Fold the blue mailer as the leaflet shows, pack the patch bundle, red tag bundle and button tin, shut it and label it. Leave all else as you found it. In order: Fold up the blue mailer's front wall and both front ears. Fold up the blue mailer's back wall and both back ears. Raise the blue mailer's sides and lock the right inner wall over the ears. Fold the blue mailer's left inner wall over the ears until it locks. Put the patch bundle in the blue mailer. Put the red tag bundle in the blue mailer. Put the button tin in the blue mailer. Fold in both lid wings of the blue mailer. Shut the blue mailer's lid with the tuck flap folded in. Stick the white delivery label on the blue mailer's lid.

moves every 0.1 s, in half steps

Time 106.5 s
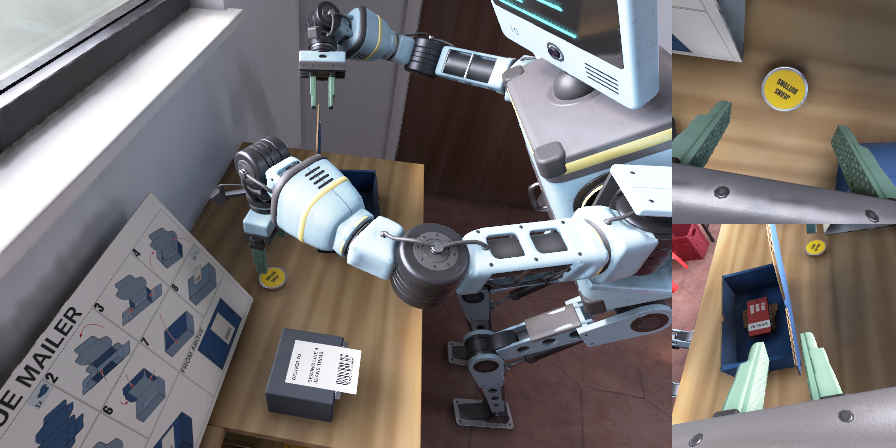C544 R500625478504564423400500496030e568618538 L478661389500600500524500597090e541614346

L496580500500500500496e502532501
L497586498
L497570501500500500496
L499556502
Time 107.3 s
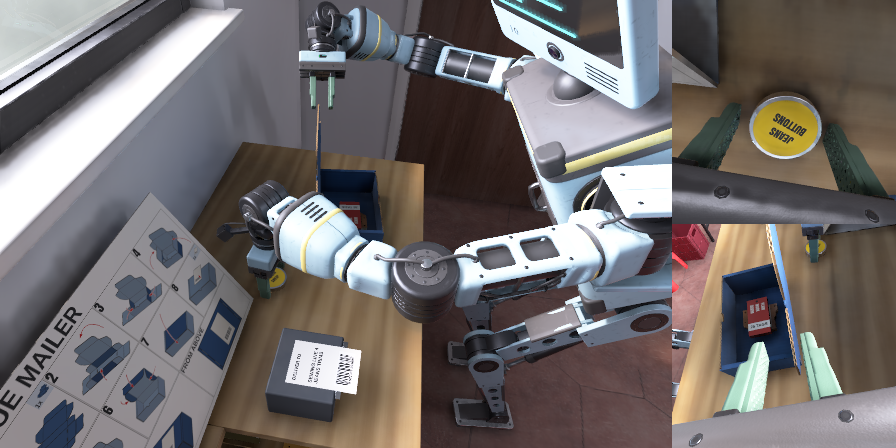C544 R500625478504564423400500496030e568618538 L478682388500600500524500597074e542624347

L500500500500500500496
hold
L500500500500500500496
hold
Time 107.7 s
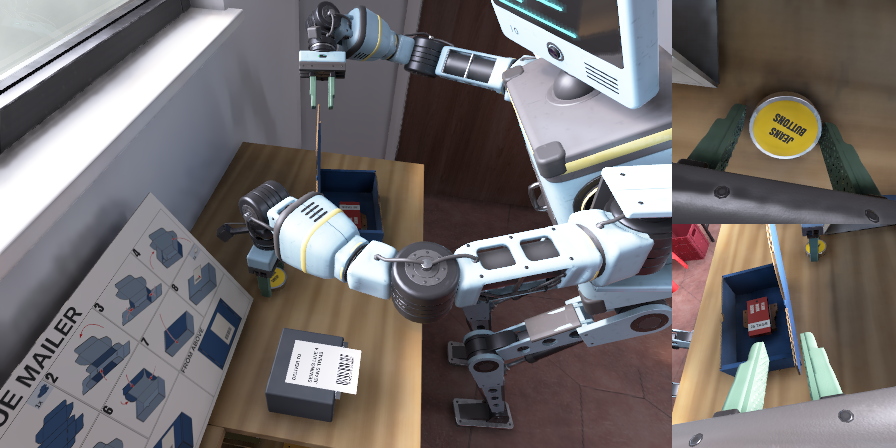C544 R500625478504564423400500496030e568618538 L478682389500600500524500597066e542624347

L500500500500500500496
hold
L500500500500500500496
hold
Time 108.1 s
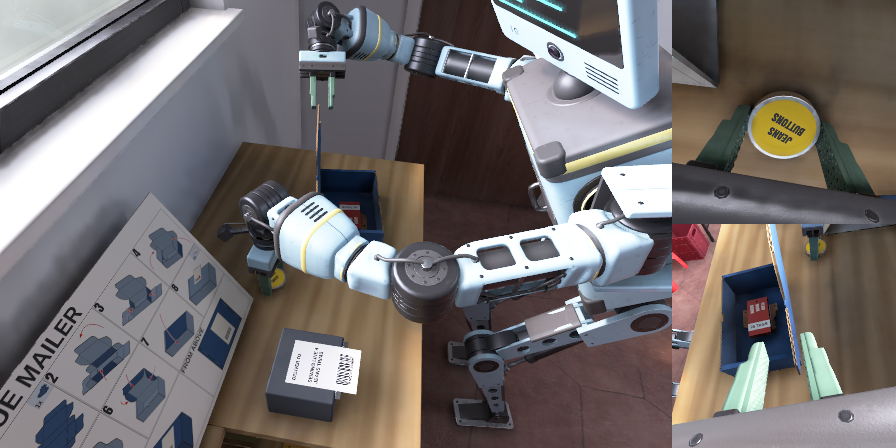C544 R500625478504564423400500496030e568618538 L478683389500600500524500597059e542624347

L500498500500500500496
hold
L500492500
L500458500
L500420500
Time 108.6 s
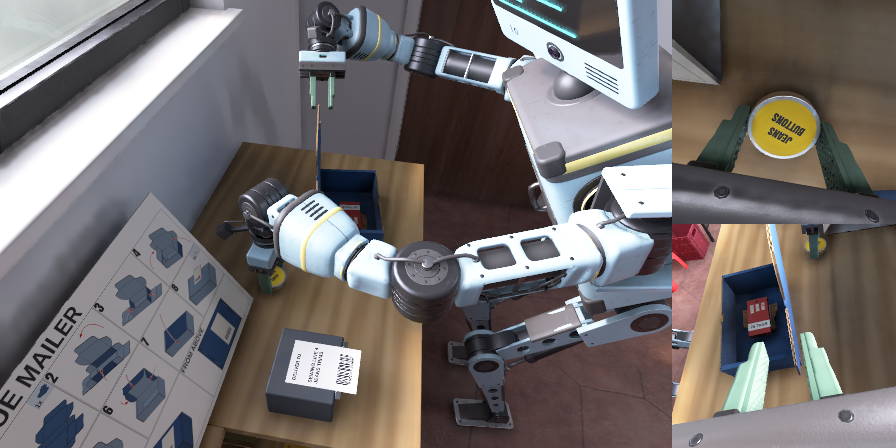C544 R500625478504564423400501496030e568618538 L478679389500600500524500597058e542623346

L502398501e493446496
L503406499
L501440498
L500480500
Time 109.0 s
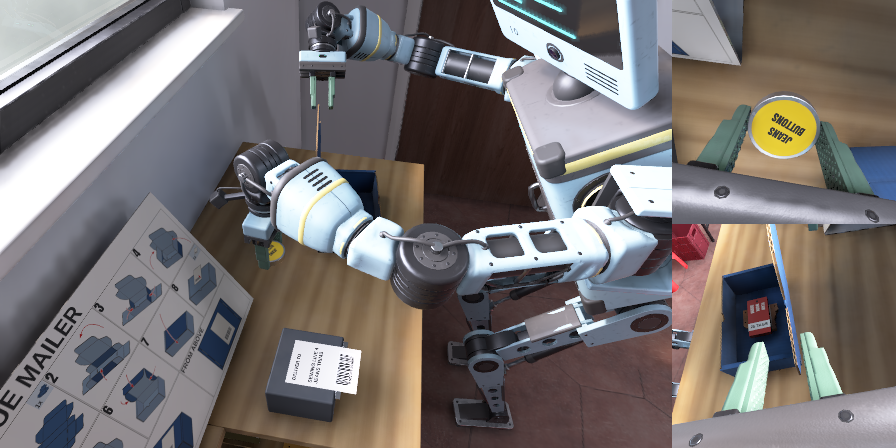C544 R500625478503564423400500496030e568618538 L478660389500600500524500597058e541614346

hold
hold
L533494473
L566488446499498502500
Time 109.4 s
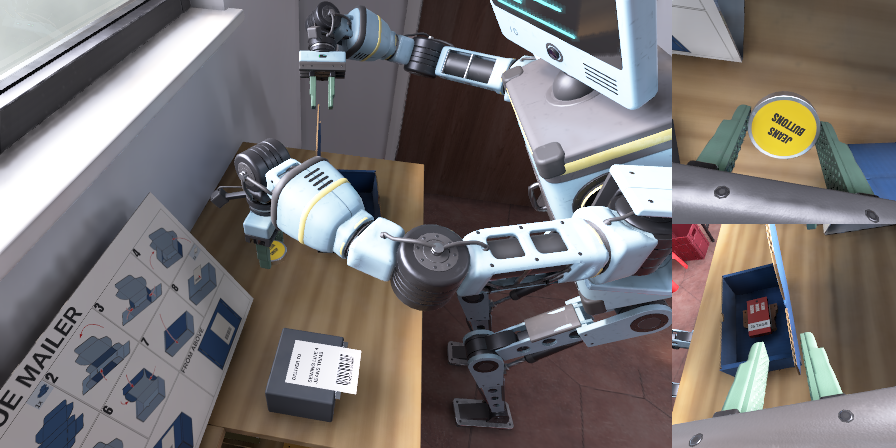C544 R500625479504564423400501496030e568618538 L480660387500600500524500597058e542614342

L586486428
L597486426501498498500e553502387
L608486446499496497500e556498401
L618488483499494497500e546498428
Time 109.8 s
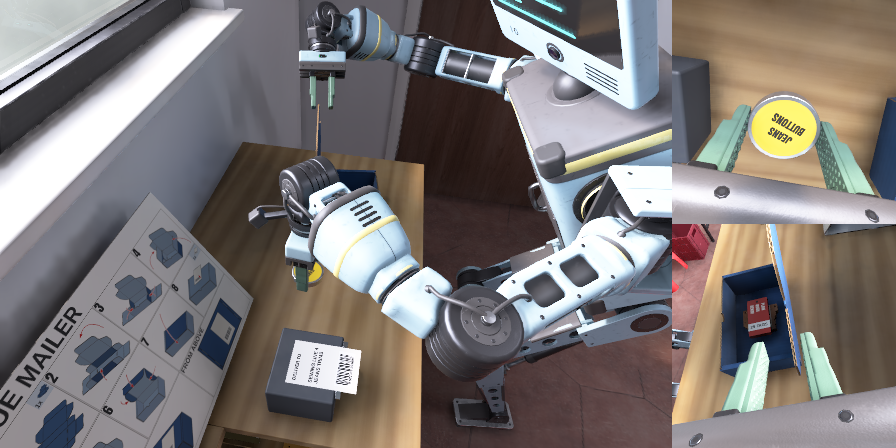C544 R500625478504564423400500496030e568618538 L500657373499600500522500598058e553615318

L615494526499494497500
L603498565501492498500
L574500597501490498500
L540500618499488497500
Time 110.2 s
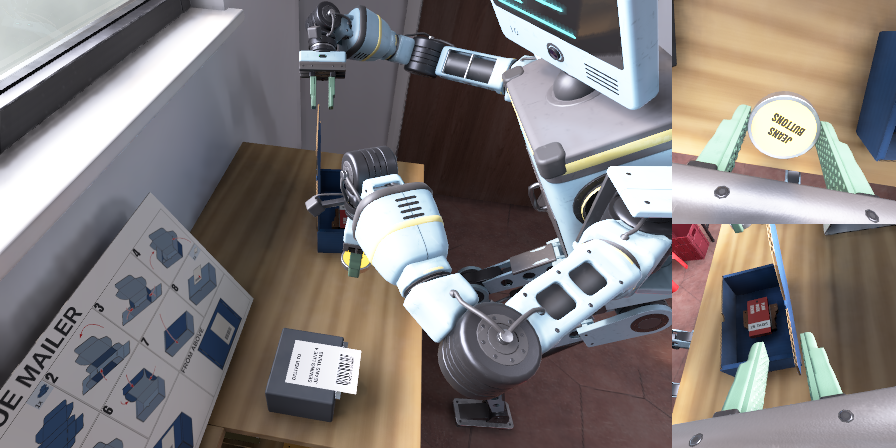C544 R500625478504564423400500496030e568618538 L521656385499600500516500599058e554616317

L513500628499488497500e444498599
L496500629500488500500e449494610
L489500629502488501500e458494615
L487500628502488501500e467492620
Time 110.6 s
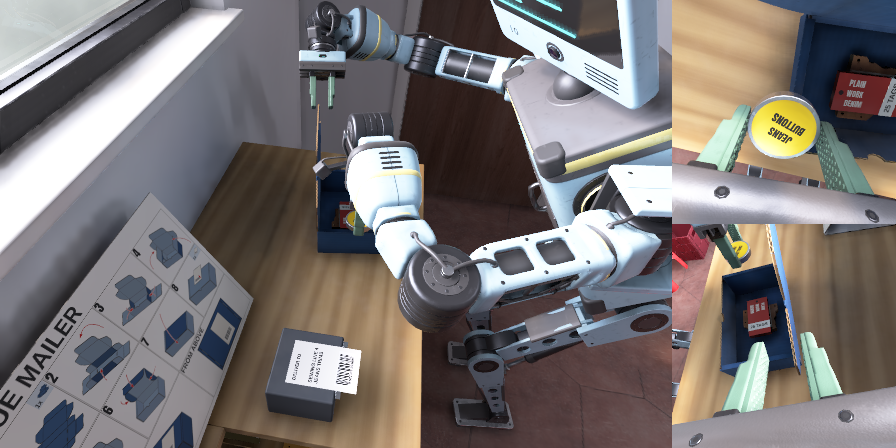C544 R500625478504564423400500496030e568618538 L522656413500600499506501600058e543615340

L487510621502488501500
L488528608502488501500
L493550577
L494572536502496501500
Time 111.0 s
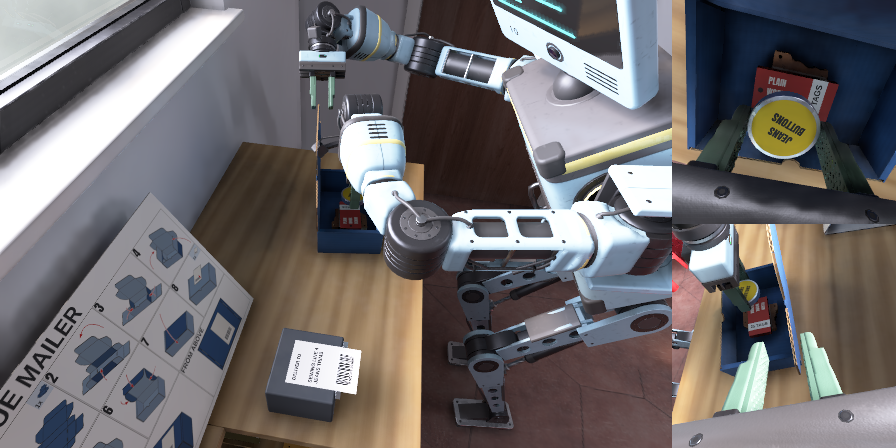C544 R500625479504564423400500496030e568618538 L520662435500600499499501600058e540617362

L497576510
L498562499
L499536497500502500515
L500516500e500500500
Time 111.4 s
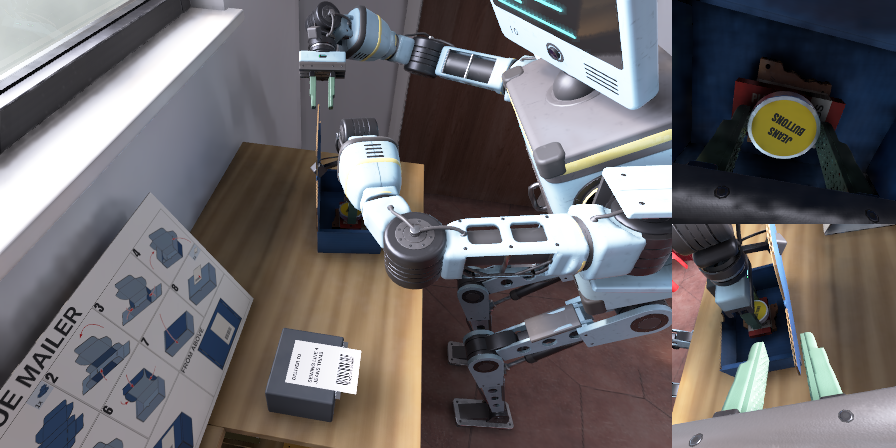C544 R500625478504564423400500496030e568618538 L519675436500600500498500600060e540624363

hold
hold
hold
hold
R499516483 L500456500
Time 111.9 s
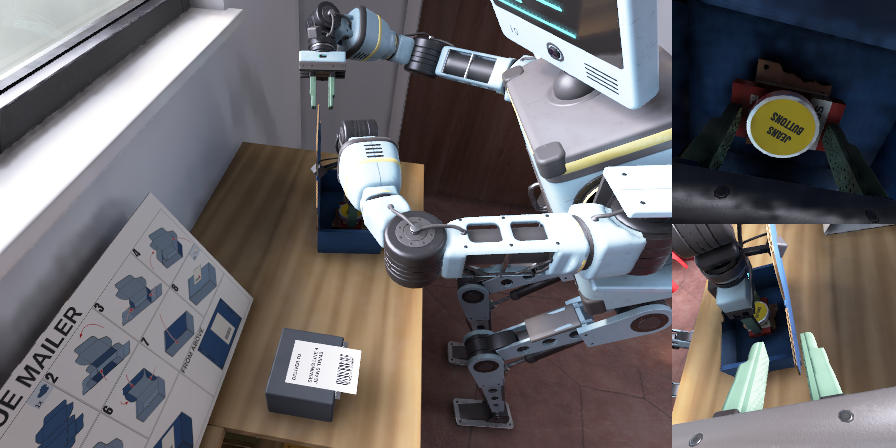C544 R500625478504564423400500496030e568618538 L519675436500600500499500600073e540624363

R500532465 L500414496502502501496
R501540456500502500500 L504404474507512504500
R500540458 L508422449515526507490
R498538457 L512446423524540510500
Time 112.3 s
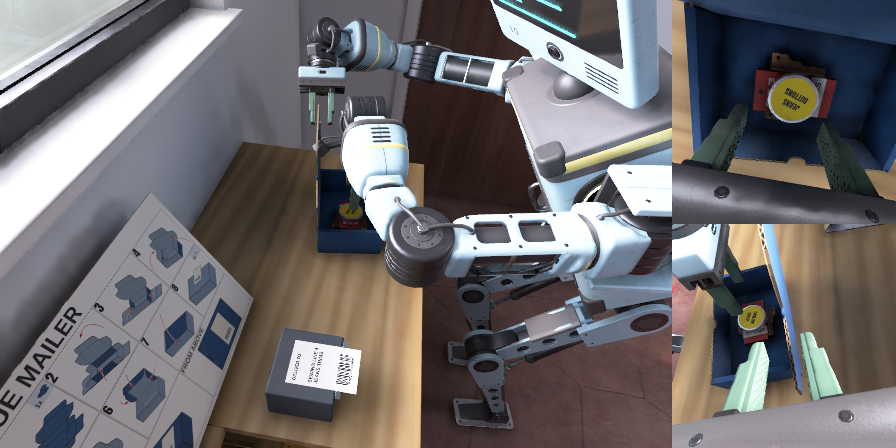C544 R500633470503564423400500497030e567622536 L520657431497600506508494599062e540616354

R498538457500502500500 L515468406529548513494e533508354
R498538457 L518478398531552514500
R500534462499502502485 L516478400531554514493
R500520477 L513478405531554514500
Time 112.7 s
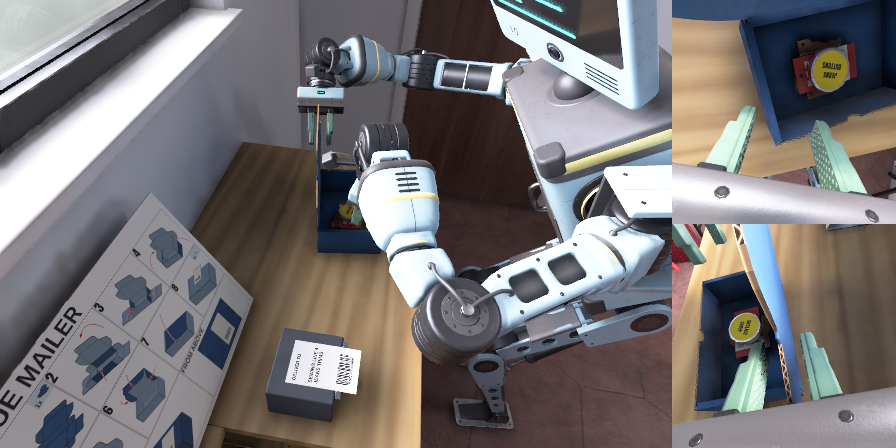C544 R499641461502564423400500498029e566627534 L524651410494595531546475585049e550620323

R500508493500500500471 L504478413532552517493
L480478434530550523500
L456478457530548528493
L432480477531546533500
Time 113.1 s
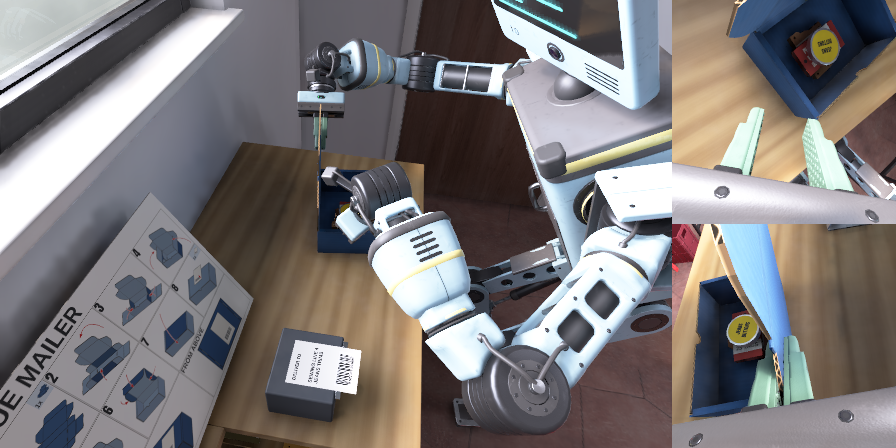C544 R499642460502564423400500498002e566627533 L520646395495584554578469555035e564624305

L419480490531542538493e504518500
R500500500 L413480496530540539500e491520515
L413480496530540539494e481524528
L413480496533540539500e471526541
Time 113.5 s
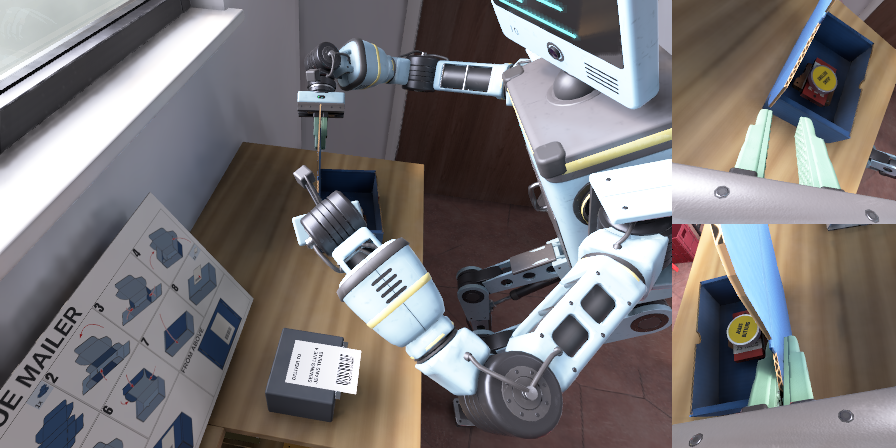C544 R499642460502564423400500498002e566627533 L502641394494567574596484521022e563629308

L420482496531538538500
L452490499518524525500
hold
hold
